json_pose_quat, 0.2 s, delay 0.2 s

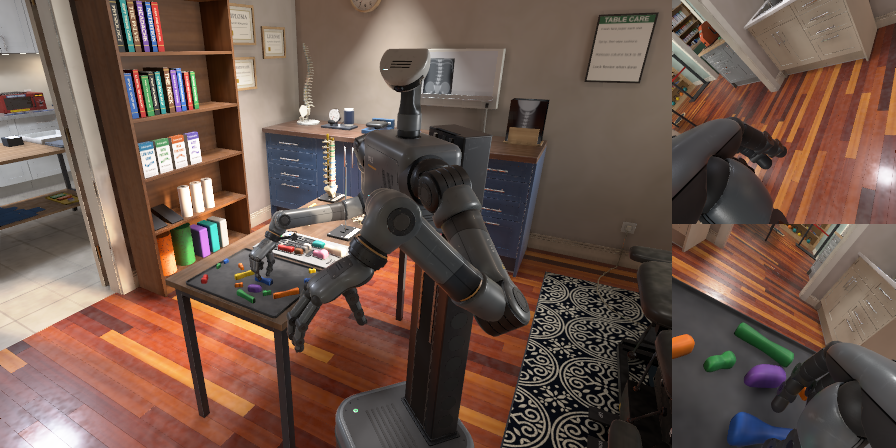R 430 -384 38, 4 4 -100, 92 39 5, 12, tips 17 26 123, 25 67 125, 6 43 74, -13 40 66. L 422 455 399, 0 0 -100, -100 0 0, 96, tips 17 13 122, 29 -106 123, 6 -107 125, -18 -107 121. Base. Camera 586 1006 833, -28 -87 -39, -95 31 -1
{"right": {"position": [0.430, -0.384, 0.038], "rotation": [0.004, 0.550, 0.835, 0.028], "gripper": 0.012, "thumb": [0.017, 0.026, 0.123], "index": [0.025, 0.067, 0.125], "middle": [0.006, 0.043, 0.074], "ring": [-0.013, 0.040, 0.066]}, "left": {"position": [0.422, 0.455, 0.399], "rotation": [0.000, -0.708, 0.706, 0.000], "gripper": 0.096, "thumb": [0.017, 0.013, 0.122], "index": [0.029, -0.106, 0.123], "middle": [0.006, -0.107, 0.125], "ring": [-0.018, -0.107, 0.121]}, "base": [0.000, 0.000, 0.000]}

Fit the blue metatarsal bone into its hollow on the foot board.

{"right": {"position": [0.430, -0.385, 0.026], "rotation": [0.007, 0.549, 0.835, 0.031], "gripper": 0.004, "thumb": [0.017, 0.031, 0.123], "index": [0.025, 0.059, 0.125]}}
